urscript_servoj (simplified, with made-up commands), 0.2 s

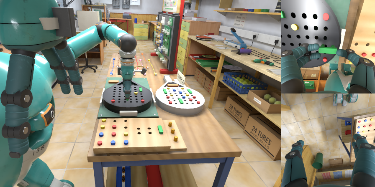R joints 22 139 41 98 -36 105 133, 353 -262 309, 0 0 -100, 0 100 0, 126, tips 0 -75 146, 12 74 147, -12 74 147. L joints 128 89 -87 126 -71 86 -20, 409 242 79, 0 0 -100, 12 -99 0, 38, tips 0 28 129, 12 -28 131, -12 -25 130. Torso joints 383. Base. Camera 485 -477 445, -2 90 -44, 100 4 4
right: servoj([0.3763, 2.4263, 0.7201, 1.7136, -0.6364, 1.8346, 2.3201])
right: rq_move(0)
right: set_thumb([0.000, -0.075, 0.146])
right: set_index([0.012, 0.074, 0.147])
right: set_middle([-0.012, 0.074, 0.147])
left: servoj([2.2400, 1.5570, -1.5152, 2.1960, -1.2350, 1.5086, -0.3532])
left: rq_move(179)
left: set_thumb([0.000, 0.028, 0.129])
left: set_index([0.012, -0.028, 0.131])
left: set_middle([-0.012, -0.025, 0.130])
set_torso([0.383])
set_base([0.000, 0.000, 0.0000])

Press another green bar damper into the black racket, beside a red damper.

right: servoj([0.3749, 2.4265, 0.7196, 1.7127, -0.6378, 1.8347, 2.3186])
left: servoj([2.2102, 1.6219, -1.5195, 2.2394, -1.2535, 1.5001, -0.3816])
left: rq_move(210)
left: set_thumb([0.000, 0.023, 0.127])
left: set_index([0.012, -0.022, 0.129])
left: set_middle([-0.012, -0.024, 0.130])
set_base([0.000, 0.000, -0.0001])
